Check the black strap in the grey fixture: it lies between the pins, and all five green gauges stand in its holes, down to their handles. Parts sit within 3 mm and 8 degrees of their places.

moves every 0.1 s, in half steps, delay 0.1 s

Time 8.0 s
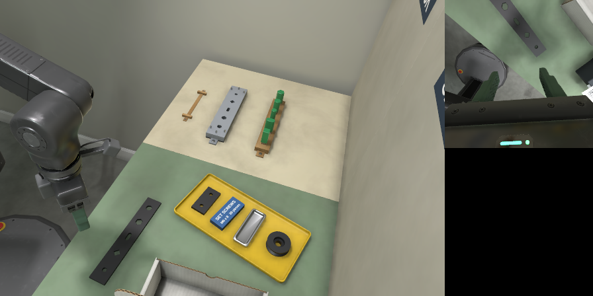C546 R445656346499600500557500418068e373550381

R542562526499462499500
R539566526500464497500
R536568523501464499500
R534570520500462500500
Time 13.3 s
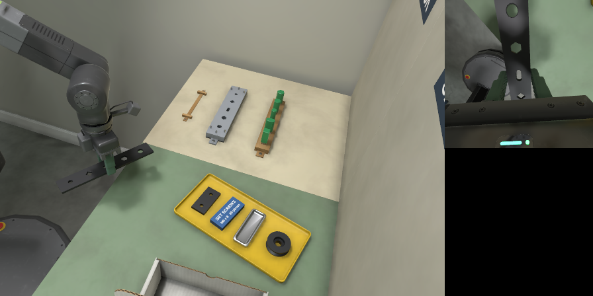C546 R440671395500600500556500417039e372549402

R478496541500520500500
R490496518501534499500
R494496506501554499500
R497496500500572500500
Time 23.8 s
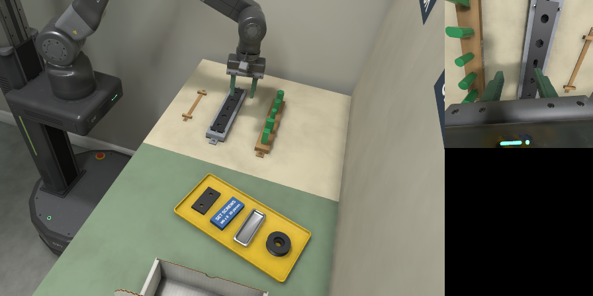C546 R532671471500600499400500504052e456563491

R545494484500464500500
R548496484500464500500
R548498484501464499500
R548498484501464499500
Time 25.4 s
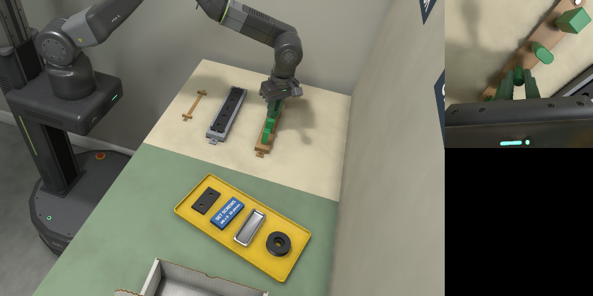C546 R556683463500600500411500455016e475584487

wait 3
R497482500
R494466503
R481448518
R467444538
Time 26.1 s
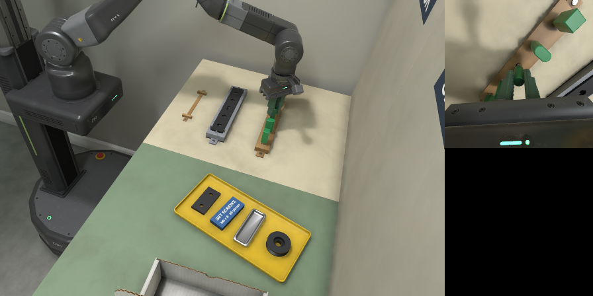C546 R554677465500600500411500455016e472580488

R447460560
R433484574
R428498581
R428500581
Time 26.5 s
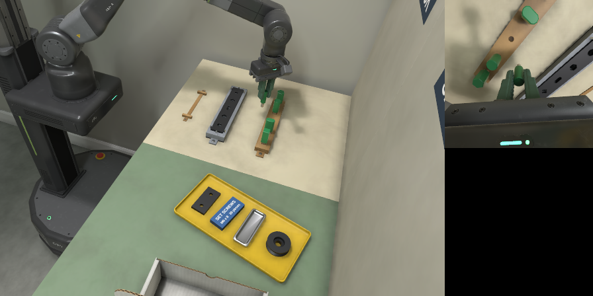C546 R544672478501600500411500455016e462568495

R430502580
R433504574
R450508555
R468510534
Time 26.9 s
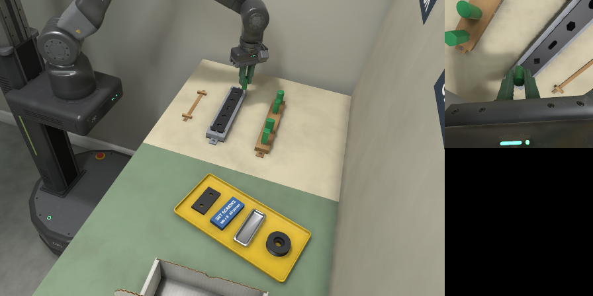C546 R529673495500600499411500455016e453561502

R484506515
hold
hold
hold
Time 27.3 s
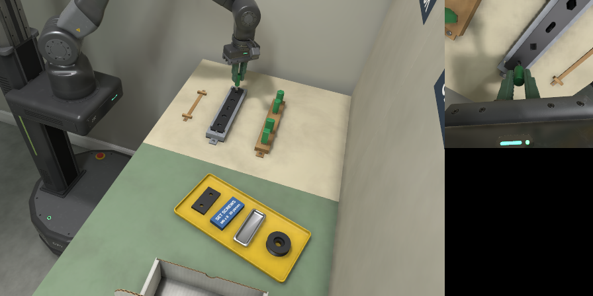C546 R527674497500600500411500455016e452560503

R499506499
R499514499
R499516499
R499514499
R499516499
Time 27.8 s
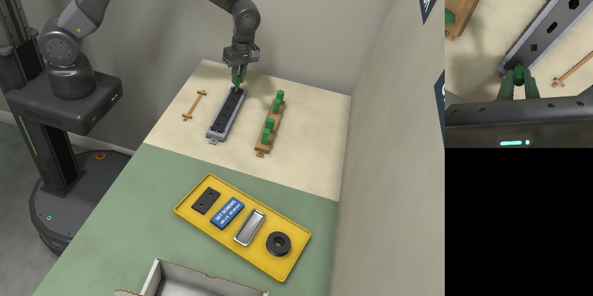C546 R527677497500600500411500455016e454562503

R499518499
R497520500
R497518500
R497510500
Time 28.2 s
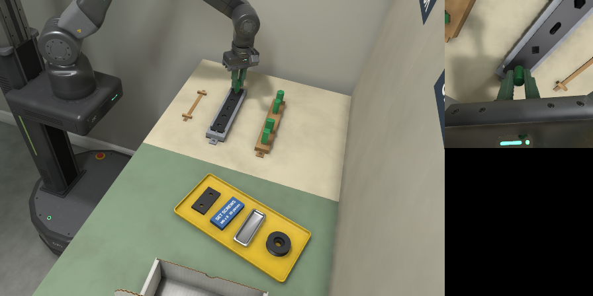C546 R527682497500600500411500455016e456564504

hold
hold
R499500499501500501510
hold
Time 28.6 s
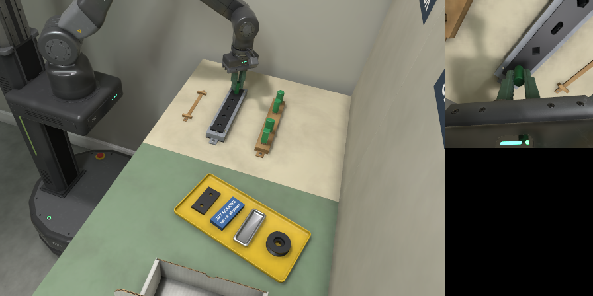C546 R527682497500600500411500455016e457564504

R497500500500500500500
hold
hold
R499498499
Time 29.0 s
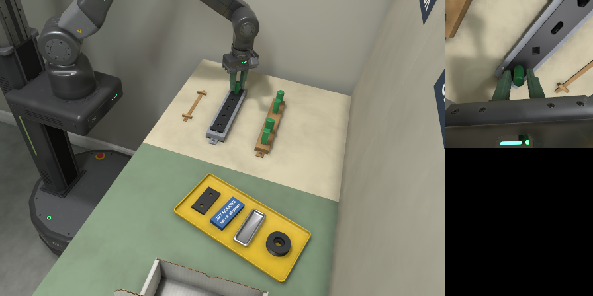C546 R527682497500600500411500455026e457564504

R499488499
R499474499
R503456494500498500500
R514438489500494500500
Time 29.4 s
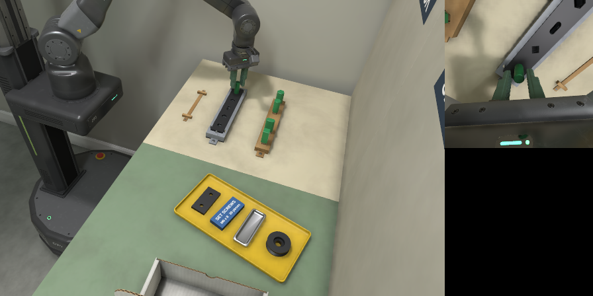C546 R528677497500600500411500454026e455562503

R537442475500484500510
R563468456500472500500
R580492444500466500500
R584498443500464500500
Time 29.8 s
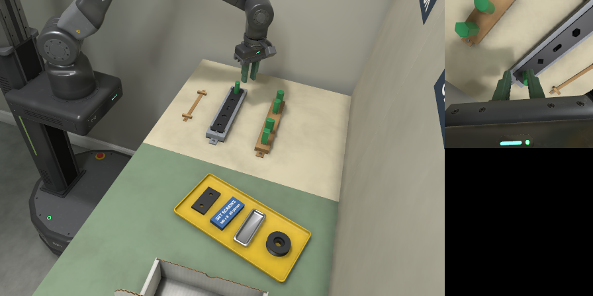C546 R540670489500600500421500439036e460566499

R581498446500464500500
R578504446501468499500
R566512456500476497500
R543516469
